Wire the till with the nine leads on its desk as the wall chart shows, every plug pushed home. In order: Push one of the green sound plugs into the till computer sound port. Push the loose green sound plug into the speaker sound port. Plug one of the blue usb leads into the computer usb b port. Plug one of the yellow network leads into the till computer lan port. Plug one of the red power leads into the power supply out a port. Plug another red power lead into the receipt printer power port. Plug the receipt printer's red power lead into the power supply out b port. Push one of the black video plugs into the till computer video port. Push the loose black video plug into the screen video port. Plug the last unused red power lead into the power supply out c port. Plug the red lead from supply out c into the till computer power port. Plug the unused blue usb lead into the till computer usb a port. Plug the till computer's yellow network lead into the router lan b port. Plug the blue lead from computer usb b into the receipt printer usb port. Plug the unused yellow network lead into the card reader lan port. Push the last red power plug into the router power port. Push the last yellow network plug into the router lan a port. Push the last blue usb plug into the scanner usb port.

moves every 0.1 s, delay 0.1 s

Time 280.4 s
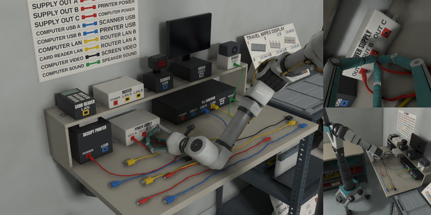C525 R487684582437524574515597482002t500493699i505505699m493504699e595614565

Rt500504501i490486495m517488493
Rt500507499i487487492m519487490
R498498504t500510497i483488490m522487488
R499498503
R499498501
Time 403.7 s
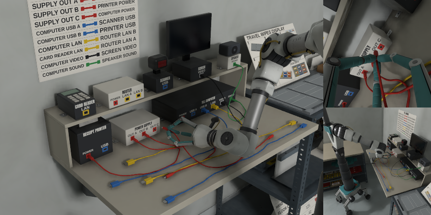C525 R507677579431523569515597483003t500491699i506503700m494503700e599596576

R501498499
R502499499500501500500
R501498499
hold
hold
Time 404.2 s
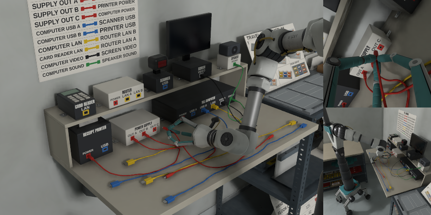C525 R507676579431523569515597483003t500491699i506503700m494503700e594592576

R497506503
R493513507e502511497
R491517509e505517495
R492516508e508518495
R495509505e507512497
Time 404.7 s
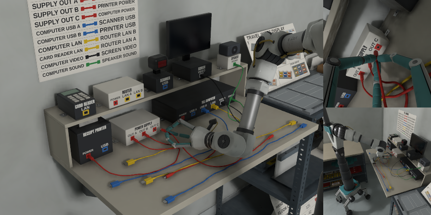C525 R505680582431523569515597483003t500491699i506503700m494503700e594596574

hold
hold
hold
R501499499
R500499500
R498498505e506501501
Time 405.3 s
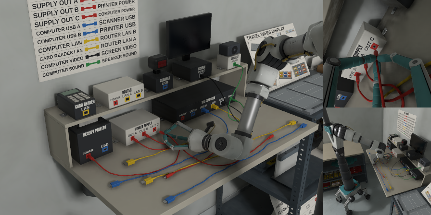C525 R503683583431523569515597483003t500491699i506503700m494503700e596599574

R495496509e511502502
R494497510e511504501
R494498507501499500500e509503501
R496498504
hold
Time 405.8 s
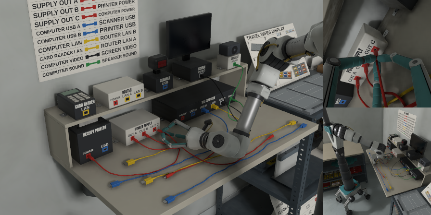C525 R501683587431523569515597483003t500491699i506503700m494503700e599600574

hold
hold
R499499499
R497500499
R497500500
R498500501
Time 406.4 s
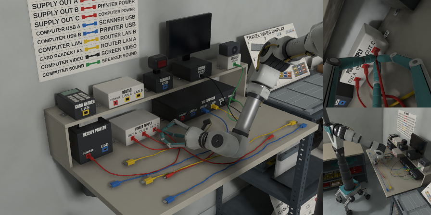C525 R500683587431522569516597484003t500491699i506503700m494503700e599600574

R499499501
R499499501
R498500500500503501500
R497501499501505501500
R497502498501507501500
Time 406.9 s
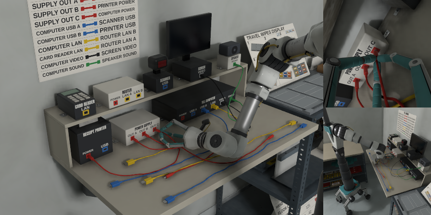C525 R499683588432522570515598484002t500491699i506503700m494503700e597601573

R497501498502506500500
R499501500501505500500
hold
hold
hold
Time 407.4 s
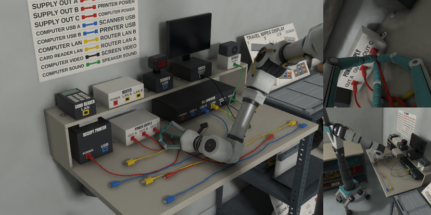C525 R499684588437521575513598484002t500491699i506503700m494503700e595604571

hold
Rt500504501i495497497m504497497
Rm505497497
Ri494497497m506496497
Rt500506500i492495496m509494496
Rt500508498i490494495m510493495
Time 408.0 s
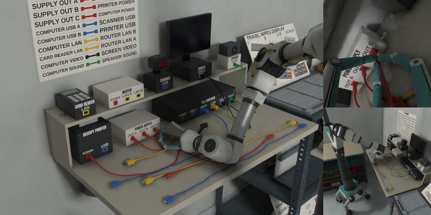C525 R499684588437521575513598484003t500491701i506504699m494504699e595604571

Rt500509497i489493495m510492495
hold
hold
hold
R499498501t500503497i495496497m506495497
R498498502t500504496i492494496m509493496
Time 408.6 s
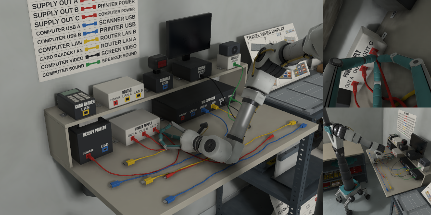C525 R499684588437521575513598484002t500492701i506504699m494504699e595604571

R497497504t500506496i489492495m511491495
R497497505t500509497i487491494m514490494
Rt500512497i484490493m516489493
Rt500514498i482490492m518489492
hold
